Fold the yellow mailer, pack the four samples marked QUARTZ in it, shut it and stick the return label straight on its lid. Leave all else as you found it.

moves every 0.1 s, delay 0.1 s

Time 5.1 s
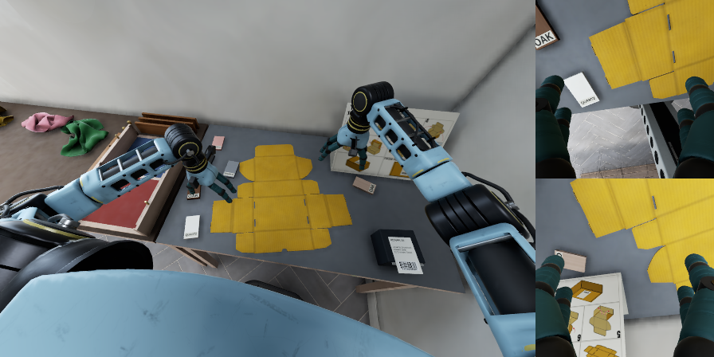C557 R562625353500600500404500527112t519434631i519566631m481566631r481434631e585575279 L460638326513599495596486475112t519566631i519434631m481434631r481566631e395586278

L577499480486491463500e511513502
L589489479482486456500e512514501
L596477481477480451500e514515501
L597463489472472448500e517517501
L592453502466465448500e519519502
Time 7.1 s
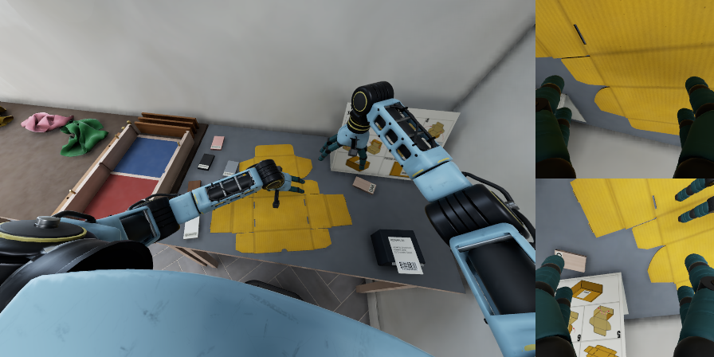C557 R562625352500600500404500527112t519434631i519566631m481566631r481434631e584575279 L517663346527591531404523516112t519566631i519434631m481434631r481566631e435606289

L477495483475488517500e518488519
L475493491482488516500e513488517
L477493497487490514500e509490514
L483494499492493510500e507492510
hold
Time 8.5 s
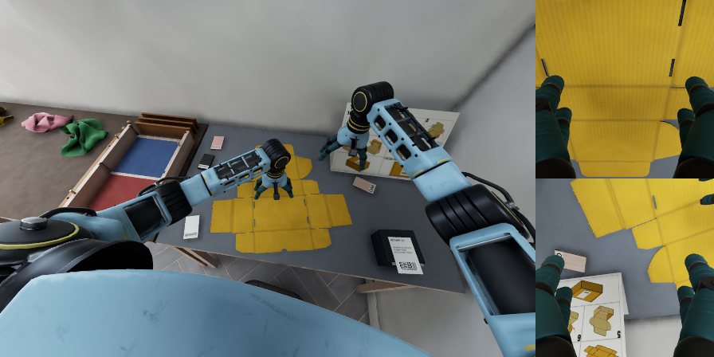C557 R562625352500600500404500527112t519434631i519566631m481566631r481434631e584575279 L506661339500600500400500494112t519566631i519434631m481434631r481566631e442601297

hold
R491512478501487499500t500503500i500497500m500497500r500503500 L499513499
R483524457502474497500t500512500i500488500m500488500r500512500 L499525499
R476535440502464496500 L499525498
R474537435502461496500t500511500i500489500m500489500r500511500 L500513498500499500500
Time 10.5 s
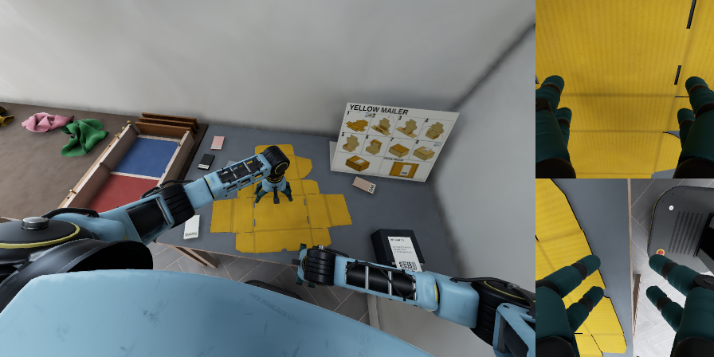C557 R532671277503598517482518403046t519469631i519531631m481531631r481469631e602598246 L506668340500600500400500493112t519566631i519434631m481434631r481566631e444602296

hold
R499499498 L499501498
R498501494505500499500 L498512498
R496503489511499498500 L497523497
R495504485515499497500 L497530496
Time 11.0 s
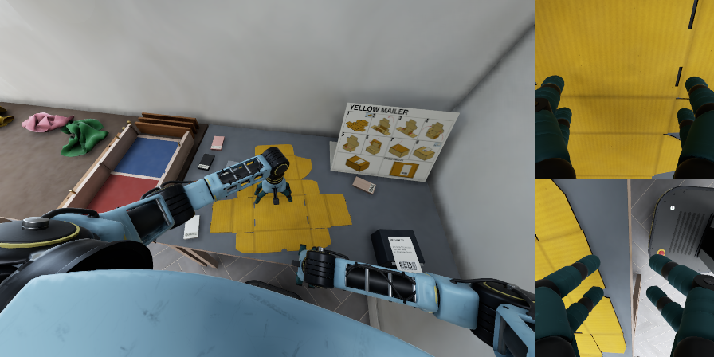C557 R532671277503598520483520404046t519469631i519531631m481531631r481469631e601598246 L506670339500600500400500493112t519566631i519434631m481434631r481566631e444603296

R495504483516499497500 L497530496
R495504483516500497500 L498525497
R495504484515500497500 L498520498
R496503489511500498500 L499515499
R497501494 L499512499
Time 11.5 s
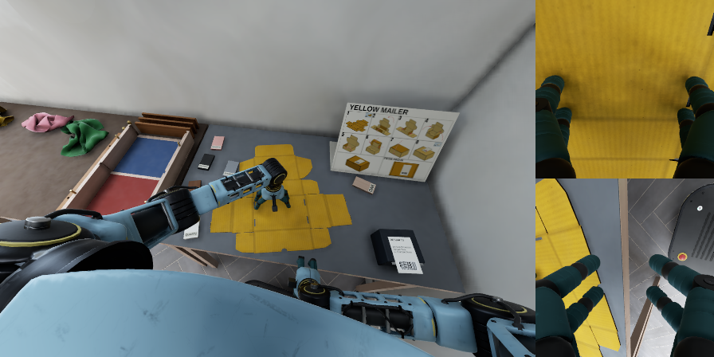C557 R530673271507591542485542411046t519469631i519531631m481531631r481469631e600602241 L505682338500600500400500493112t519566631i519434631m481434631r481566631e447604294

hold
L500505498
L501505491500503500500
L503505483500507500500
L504505476499510500500
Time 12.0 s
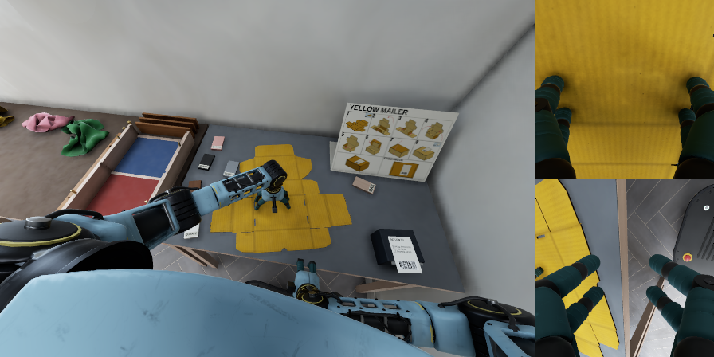C557 R530673270508589545485545412046t519469631i519531631m481531631r481469631e599603240 L506683338500600500400500494112t518567631i519433631m481434631r481568630e448605294

L504504472499511500500t500498501r500497501
L504504472499511500500i500502501
L504504472500511500500t501497501r500496502
L505504472500510500500m500502501r500495502
L504504473499509500500t501496501i500503501
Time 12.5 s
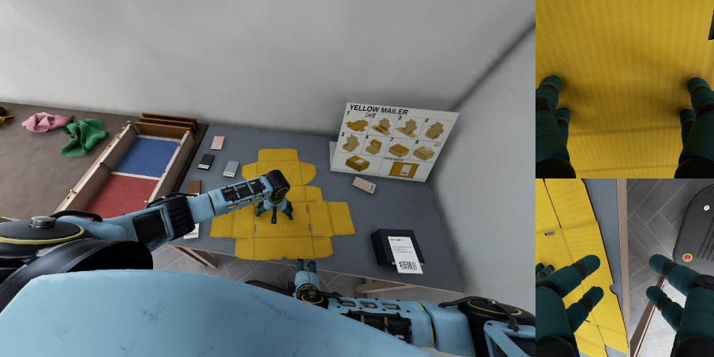C557 R530673270508589544485545412046t519469631i519531631m481531631r481469631e599603240 L508683327500600501401500511112t518568630i519432630m481433631r481568630e444607290

L503504480r500494502
Lt501496502i500504502
Lm500503501r500494502
Li500504502
Lt501496502r500494503
hold
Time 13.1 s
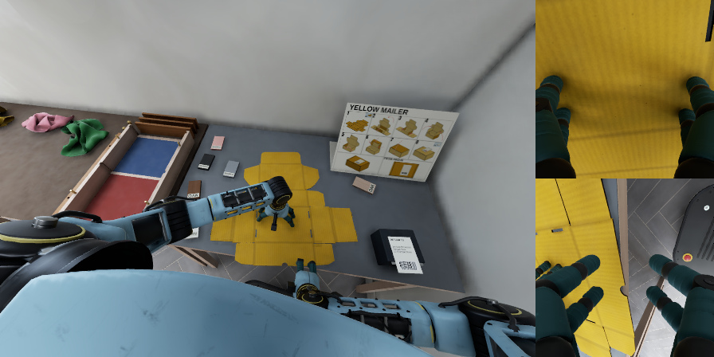C557 R530673270508589544485545412046t519469631i519531631m481531631r481469631e599603240 L509683323500600500401500516112t519567631i519433631m481433631r481567631e444608289

Li500505502
Li500505501m500503501
R500499498 Lt501495501r500493502
hold
Lm500503502
Lt500496502
R500500500 Lt500496502i500505502m500504502r500493503
hold
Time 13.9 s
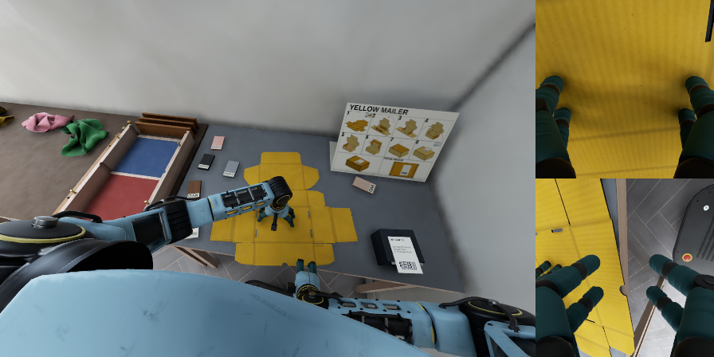C557 R530673270508589544485545412046t519469631i519531631m481531631r481469631e599603240 L509683323500600500401500516112t519566631i519434631m481433631r481567631e444608289

L499506497
L499508497i500504502
L499508496500502500500r500492502
L499508494500504500500m500504501
L499508492499506500500
L499508491499508500500r500492503
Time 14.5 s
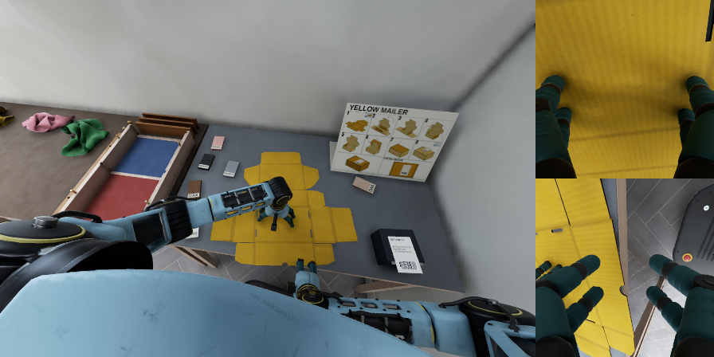C557 R530673270508589544485545412046t519469631i519531631m481531631r481469631e599603240 L510683323500600501402500518112t519566631i519434631m481434631r481566631e444608289

L498508490499509500500
L498508489499509500500t500495502
L498508489499509500500
L499508489499508500500
L499508490499507500500
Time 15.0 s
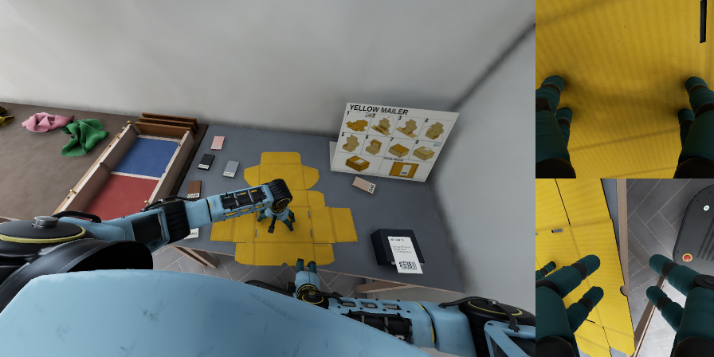C557 R530673270508589544485545412046t519469631i519531631m481531631r481469631e599603240 L509683320500600500404500529112t518566631i519434631m481435631r481567631e442608289

Lm500502501
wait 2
L498508496r500491503
Lm500501501
Lt500495501
hold
L498508495499502500500
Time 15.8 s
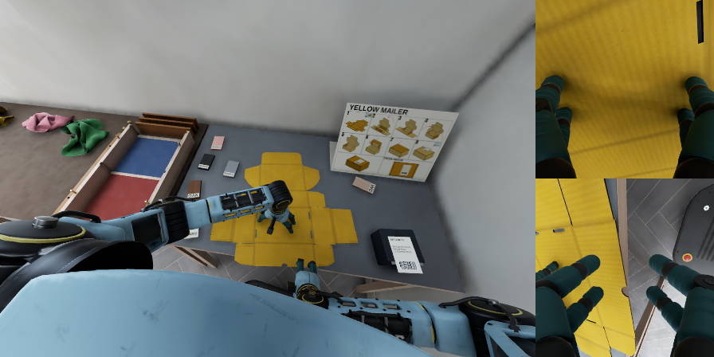C557 R530673270508589544485545412046t519469631i519531631m481531631r481469631e599603240 L510683319500600500405500532112t518566631i519434631m481434631r481566631e442608289

L498508494499505500500
L498508492499507500500m500502500
L498508491499508501500r500492503
L498508491499508501500
L497508491499508500500t501497502i500505502
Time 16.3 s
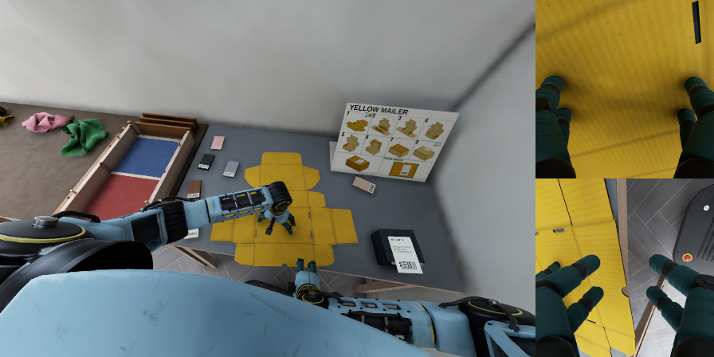C557 R530673270508589544485545412046t519469631i519531631m481531631r481469631e599603240 L509683318500600500407500537112t518565631i519434631m481434631r481567631e442608289

L497508490499508500500
L497508490499509500500m500502501
L497508491499507500500r500490504
hold
hold
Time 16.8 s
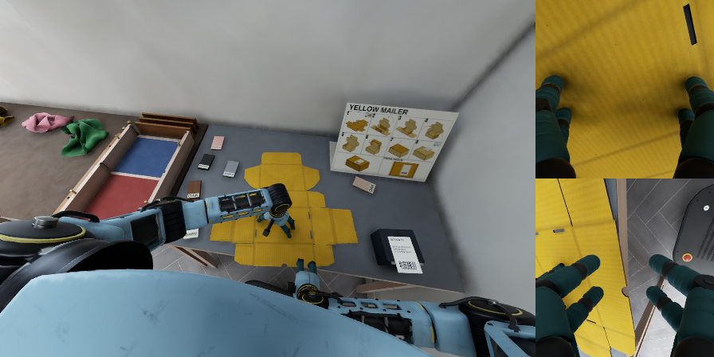C557 R530673270507589544485545412046t519469631i519531631m481531631r481469631e599603240 L509683316500600500411500546112t518566631i519434631m481434631r481567631e440607289

hold
L497505496499494500500r500489503
L497502496499485500500
L497499497499479500500i500505502
L498496499500476500500
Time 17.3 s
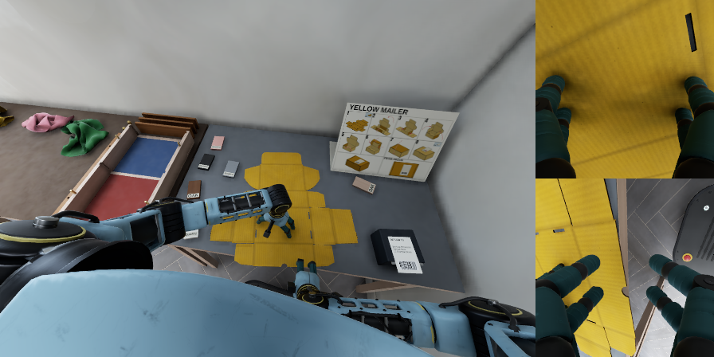C557 R530673270507589544485545412046t519469631i519531631m481531631r481469631e599603240 L508683316500600500407500535112t519564632i519435632m481434631r481562632e440608288

L499493500500475500500m500501501r500495501
L500492502500475500500t501500500m500499500r500498501
L500492511500479499500t500503499i500498499r500504499
L500495520500485500500i500496499r500508498
L500500526500491500500t499503499
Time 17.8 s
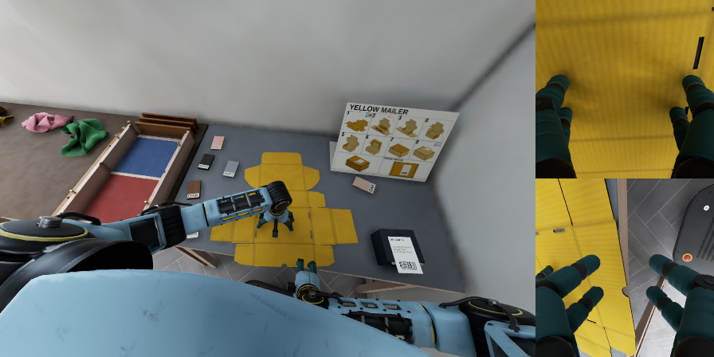C557 R530673270508589544485545412046t519469631i519531631m481531631r481469631e599603240 L508680319500600500400500504112t519565632i519437632m481434631r481560633e441609287

L500505526i500497499r500506498
L500509519
L499511509
L499508502
hold
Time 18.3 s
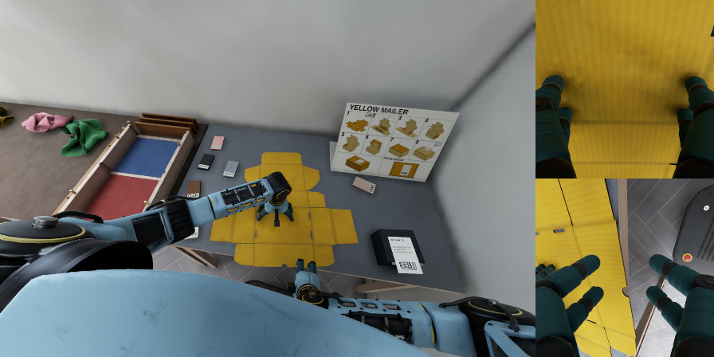C557 R530673270508589544485545412046t519469631i519531631m481531631r481469631e599603239 L508683326500600500400500500112t519566631i519433631m481434631r481566631e445608289

hold
Li500501500
hold
L499503498
L498503493500501500500t500499500
L497503488500502500500
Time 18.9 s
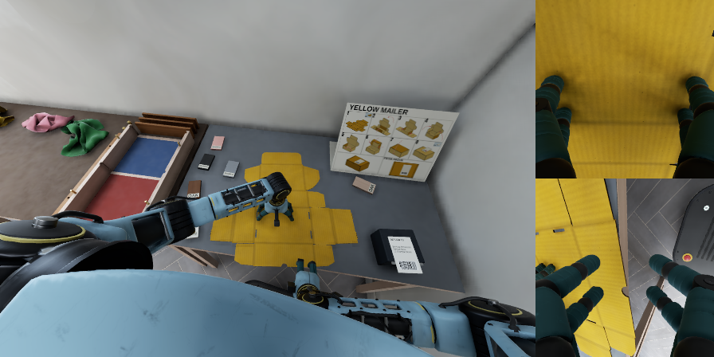C557 R530673270508589544485545412046t519469631i519531631m481531631r481469631e599603240 L508683326500600500400500500112t519567631i519434631m481434631r481566631e445608289

L497503483500503500500t500499499
L496503481500503500500r500499500
L496503480499503500500t500499500m500501500
L496502481499503500500i500502500
L497502486i500502501
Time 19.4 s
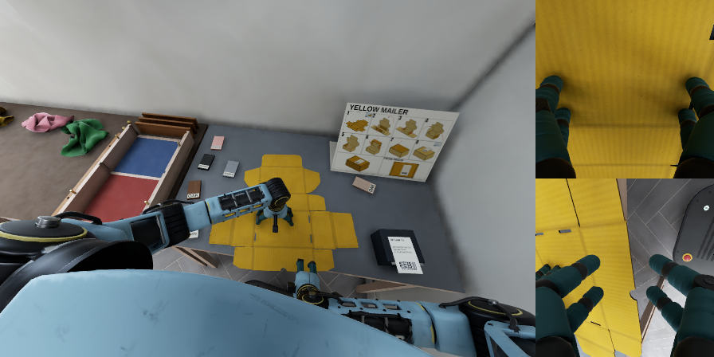C557 R530673270508589544485545412046t519469631i519531631m481531631r481469631e599603239 L508683321500600500400500503112t518566630i519433631m481433631r481567631e442609287

Li500502501r500498501
Li500502501m500502501
Lt501499501
hold
R500501499500499500500 Lr500497501
R505509501500496500500 L499503498
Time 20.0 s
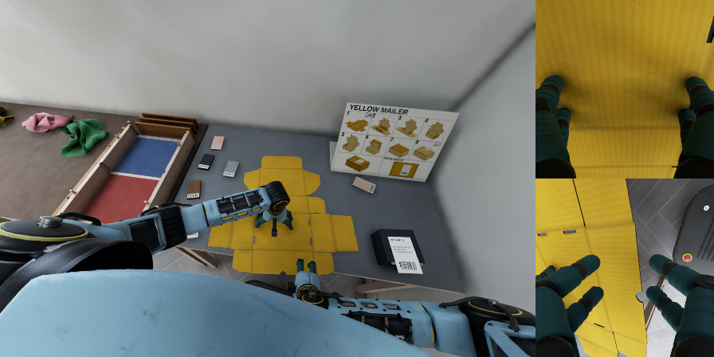C557 R530673270507589544485545412046t519469631i519531631m481531631r481469631e599603239 L507683318500600500400500505112t519566631i519434631m481433631r481567631e440609286

R510518504500493500500 L499504499i500502501
R514524506500491500500e509492504
R515525507500491500500 Lm500503501
R512521511500492500500 Lr500497502
R509516514500494500500 L499504499
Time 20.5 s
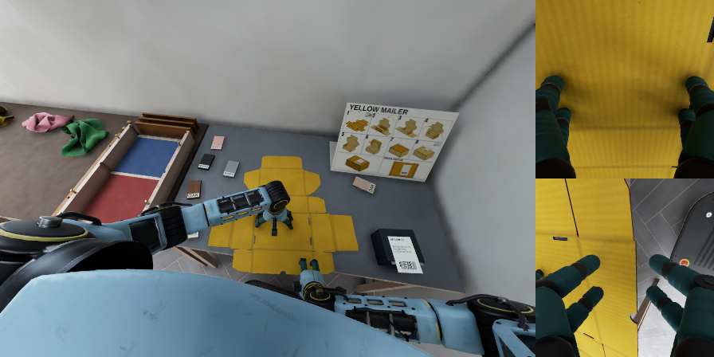C557 R535681273503589545495545411046t519469631i519531631m481531631r481469631e602601241 L507683319500600500400500505112t519566631i519434631m481434631r481567631e441609286

R505509518500496500500
R503502519499498500500 Li500502501
R501492518497499500500 Lt500499501r500496502
R500483515494500500500
R499476515491500500500 Lr500495501
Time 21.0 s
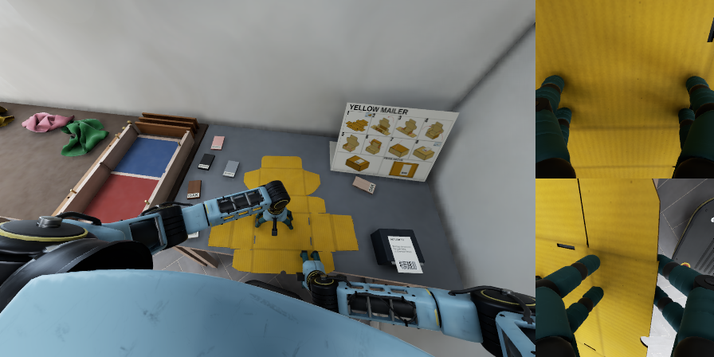C557 R537683280501590543499543410048t519469631i519533631m481533631r481469631e603599244 L508683319500600500400500505112t519567631i519434631m481434631r481567631e441609286

R499472517489500500500
R499473521488500500500i500496500m500496500
R499475525487500501500i500494500m500494500 Lr500495501
R499479528487500500500m500493500 Lt499498500
R499483531487500500500i500493500m500492500
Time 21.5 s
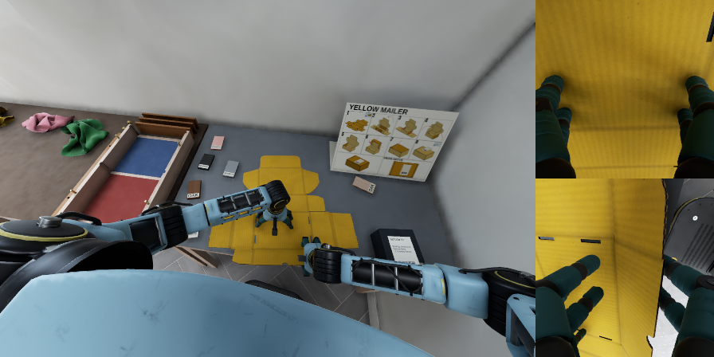C557 R537672288501597526499526403049t519469631i519534631m481535631r481469631e604592253 L508683319500600500400500504112t519566631i519434631m481434631r481566631e441609286

R499488533486500500500 Lr500496502
R500493534486500500500i500494500m500493500
R500499534487500501500m500493499 Lm500502501
R500504534488501501500i500494499 Li500503500
R500510532491501501500i500495499
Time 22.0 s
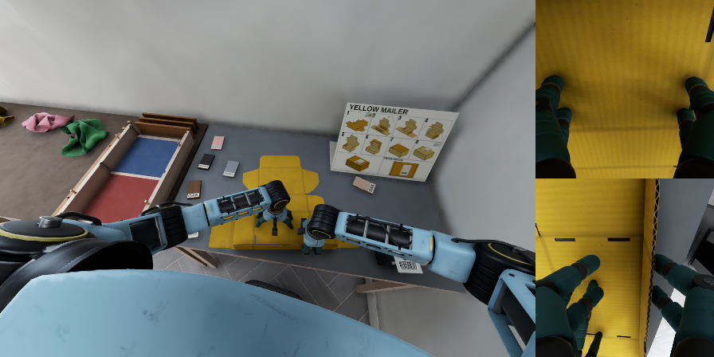C557 R537670300500600508499508400046t519469631i519531631m481531631r481469631e600589261 L508683319500600500400500504112t518566631i519433631m481434631r481566631e441609286

R500513529494500500500
R500517525 Li500503501r500497501
R500519520499500500500i500498500
R500521516
R501521514m500496500
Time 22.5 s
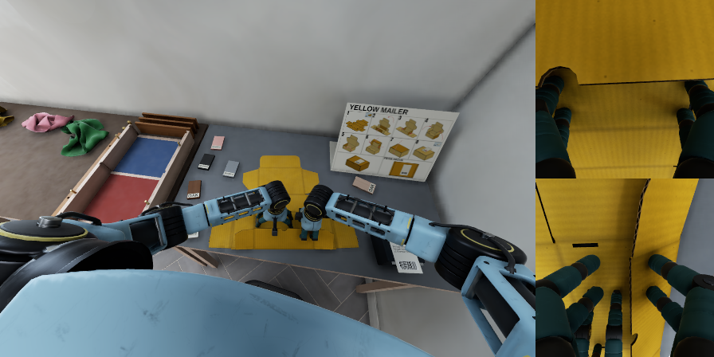C557 R537676312500600499499499400047t519469631i519532631m481533631r481469631e591590268 L508683319500600500400500505112t518566631i519434631m481434631r481565631e441609287

R501520511 Lt501500500
Rm500492500 Li500502501r500498501
Ri500491501m500489501
Ri500489501m500487501 Lt501500501i500502502
Ri500488501m500486501
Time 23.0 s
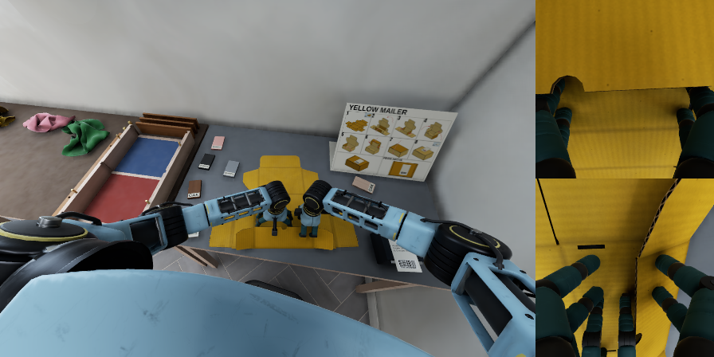C557 R537677314499600496499496400052t519469631i519537630m481537630r481469631e588591270 L508683320500600500400500505112t519566631i519435631m481434631r481565631e441609288

Ri500486501m500484501 Li500501501r500498501
Ri500485501m500483501 Lm500501501
Ri500484501m500482500 Lr500499501
R501516504505501499500m500482500 Lt501499500
Ri500483500m500481500 Li500501500
Ri500483500m500481500 Lt501500499i500500499m500501500r500499500
Ri500482500m500480499 Li500499500
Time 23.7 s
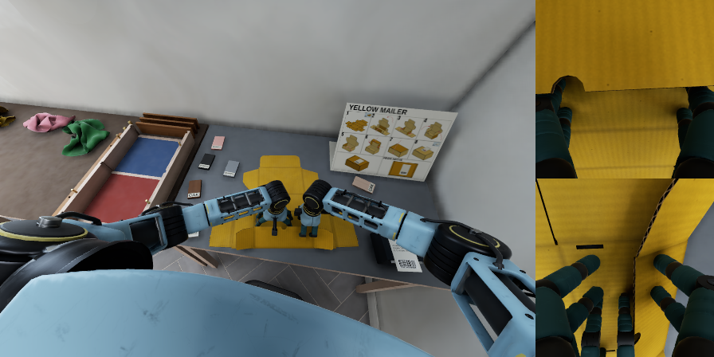C557 R537677314500600495499495400050t519469631i519535631m481535631r481469631e588591271 L508683320500600500400500505112t519566631i519435631m481434632r481565632e441609288

Ri500482499m500480499
Ri500482499m500479499 Lt500499500
Ri500481499m500479498 Lm500501500
Rm500479498 Lr500499500
Ri500481498m500478498 Lr500500499
Lt499500500r500501500
Ri500480498m500478497 Li500501499
Rm500477497
Lt500500501
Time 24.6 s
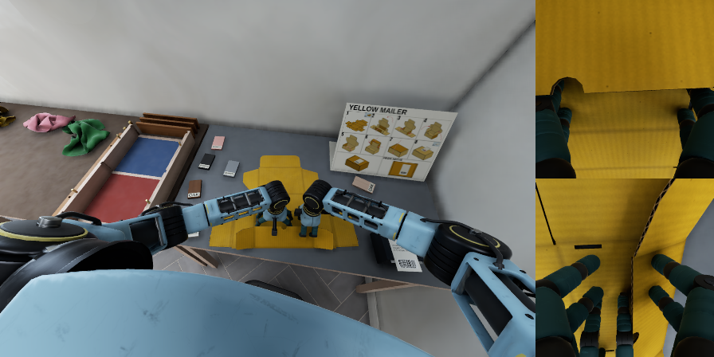C557 R537677314500600495499495400048t519469631i519533631m481533631r481469631e588591271 L508683320500600500400500505112t518566631i519434631m481434631r481566631e441609288

Ri500480497m500477497
Ri500479497m500476497
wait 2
Ri500479497m500476496 Lm500500501r500499500
Lt501499500i500500501
Rm500475496
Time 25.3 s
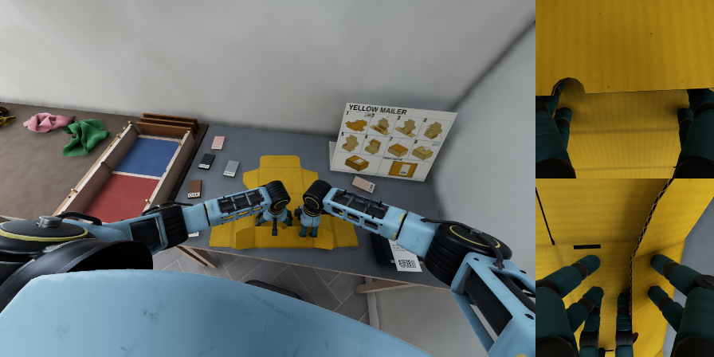C557 R537677314499600495499495400047t519469631i519532631m481533631r481469631e588591271 L508683320500600500400500505112t518566631i519434630m481434631r481566631e441609289

Ri500479497 Li500500501
Lm500500499
Ri500478497
Rm500475496
hold
Rm500474496
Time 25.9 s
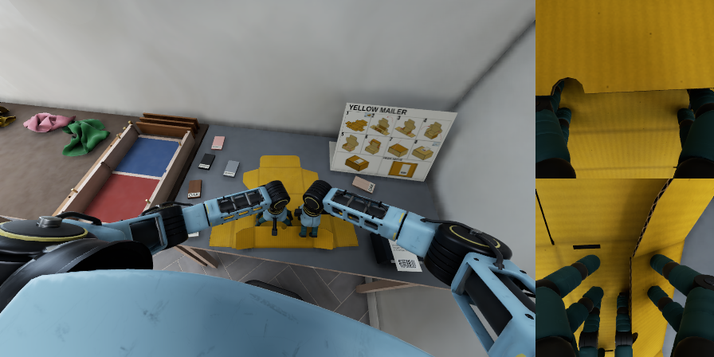C557 R537677314500600495499495400047t519469631i519532631m481532631r481469631e588591271 L508683320500600500400500505112t519566631i519434631m481434631r481566631e441609289

hold
hold
hold
R500502504499500500500i500479497 L500502503i500501500
Rm500475495 Lm500501501
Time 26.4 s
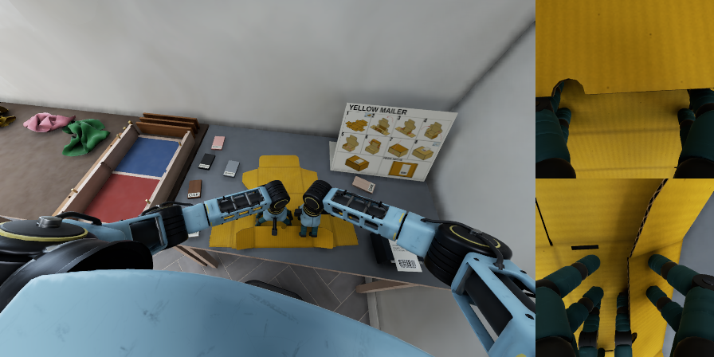C557 R537677314499600495500495400045t519469631i519530631m481530631r481469631e588591271 L508683320500600500400500505112t519566631i519434631m481434631r481566631e442609289

Ri500483497
Ri500490497m500484496
Ri500494498m500487496 Lt499499501
R500503500i500497498m500489497
Ri500499499m500491497
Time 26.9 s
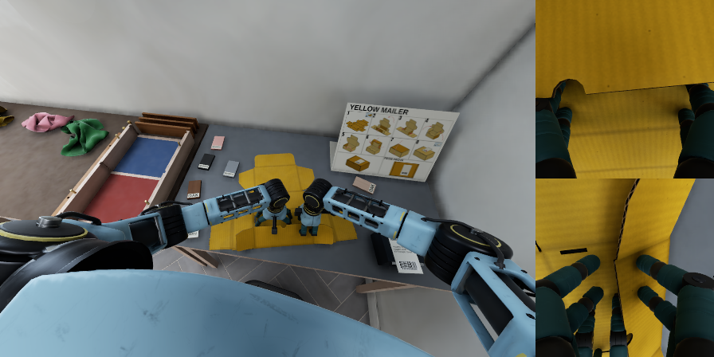C557 R537676312499600493500493400034t519469631i519519630m481521631r481469631e588590269 L507683320500600499400500503112t519566631i519435631m481434631r481567631e441609287

Ri500502500m500493498 Li500499499
Ri500504500m500495498 L500499498501501500500t499498500r500498501
Ri500505501m500496499 L500494500i500498499
Ri500506501m500497499 L499492504501498500500m500499500
Ri500507501m500498500 L499492509501494500500t500501499r500500501
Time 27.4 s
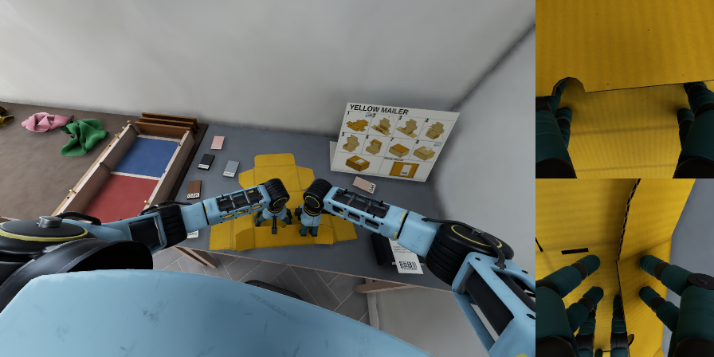C557 R537676312499600493500493400039t519469631i519524630m481523630r481469631e588590268 L507681320500600500400500503112t518564632i519435631m481434631r481565631e440609286

Ri500507501m500499500 L498497510501491501500r500501500
Rm500501501 L498502510501491501500
R500501503504497499500m500502501 L499508506t501501500
R501499508508494499500m500503501 L499513503i500500501
R501501512509492499500m500504501 L499512501m500501500
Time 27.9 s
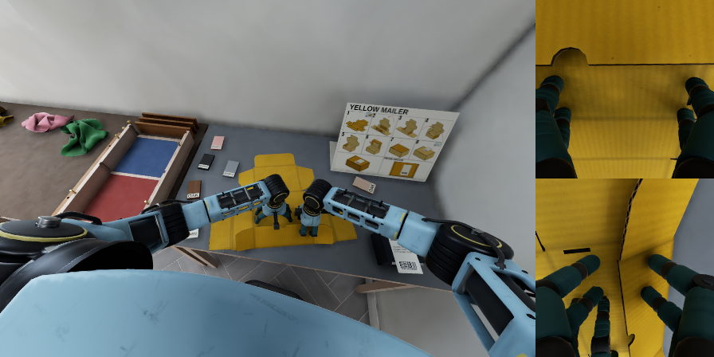C557 R537676313499600496502496400045t519469631i519530631m481526630r481469631e588590268 L506682323500600500400500493112t518566631i519433631m481433631r481566632e442609287

R501506512507494499500
R501512512m500500501 Li500501500m500501500r500499500
R501516512
R502517510i500494499m500495501 Lt500499501i500502500m500502500
Ri500490499m500491501 L500506500
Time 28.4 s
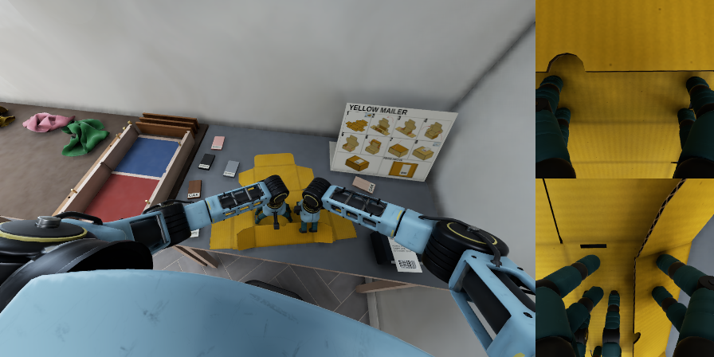C557 R536677319499600500508500400055t519469631i519540631m481539630r481469631e587590272 L507683325500600501400500492112t519567631i519433631m481433631r481566631e443609289

R502516505i500487500m500488501
Ri500485500m500486501 Li500502501r500499500
Ri500483500m500484501 Li500502501m500502501
Ri500481499m500482501 Lt500498500
Ri500479499m500481501 Li500503501
Ri500478499m500480501
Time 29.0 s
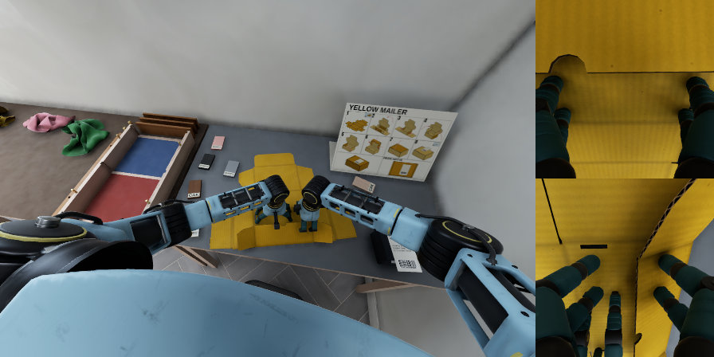C557 R536677320499600499508499400054t519469631i519540631m481539630r481469631e586590272 L507683325500600501400500492112t518567631i519433631m481433630r481567631e443609289

Ri500477498m500479501 Lt500498501
Ri500476498m500478500 L499505501499500500500m500503502r500498501
Ri500476497m500477500 Lt501497501i500503502
Ri500475497m500477499 Lt501497501
Ri500474496m500476499 L500506501
Ri500474496 L500506501
Ri500473496m500475498 Li500504501
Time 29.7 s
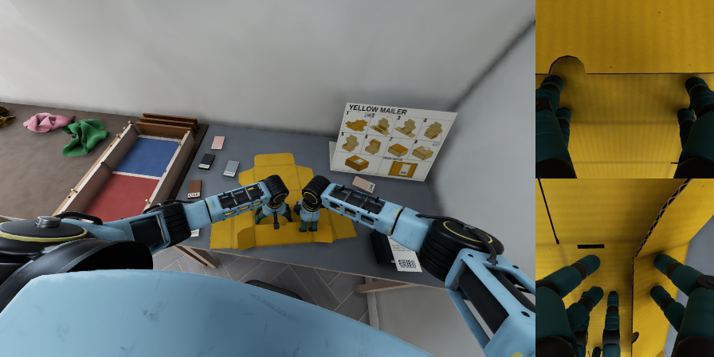C557 R536677319499600498508498400050t519469631i519536632m481535632r481469631e586590273 L507683326500600501400500492112t518566631i519433631m481433631r481566631e443609290

Ri500473495m500475498
Ri500472495m500474497 Lm500503501r500498501
Ri500472494m500474497
Ri500472494m500474497
Ri500473493m500475496
Lm500503500
